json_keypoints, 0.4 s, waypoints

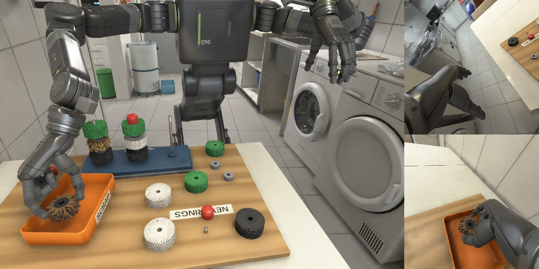R 646 -453 75, 28 19 -94, 57 -82 0, 33, tips 15 13 124, 15 78 125, 6 45 63, -10 43 56, -22 41 51. L 481 183 259, 0 0 -100, -100 0 0, 96, tips 15 12 123, 21 -106 124, 4 -106 125, -13 -107 122, -28 -104 102. Base. Camera 1025 -252 421, -85 18 -49, 20 98 1
{"right": {"points": [612.4, -475.9, 188.0, 630.3, -430.6, 75.1, 660.9, -474.5, 75.0], "thumb": [15.4, 12.6, 124.3], "index": [15.1, 77.6, 125.4], "middle": [6.2, 44.6, 62.8], "ring": [-10.4, 42.8, 55.8], "little": [-21.9, 41.4, 50.9]}, "left": {"points": [481.3, 183.3, 379.0, 423.1, 183.5, 259.1, 539.1, 183.5, 259.0], "thumb": [15.1, 12.0, 123.1], "index": [21.1, -105.7, 124.2], "middle": [4.0, -106.2, 125.3], "ring": [-12.5, -106.9, 121.5], "little": [-28.1, -104.4, 102.2]}, "base": [0.0, 0.0, 0.000]}

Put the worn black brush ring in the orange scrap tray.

{"right": {"points": [612.7, -475.6, 155.3, 635.1, -436.7, 42.4, 657.1, -468.2, 42.4], "thumb": [16.5, 28.5, 122.2], "index": [16.2, 61.8, 122.5], "middle": [6.2, 44.6, 62.7], "ring": [-10.7, 42.3, 56.0], "little": [-21.2, 40.5, 51.6]}, "left": {"points": [481.5, 183.3, 379.0, 423.4, 183.4, 259.1, 539.4, 183.4, 259.0]}, "base": [0.0, -0.1, 0.000]}
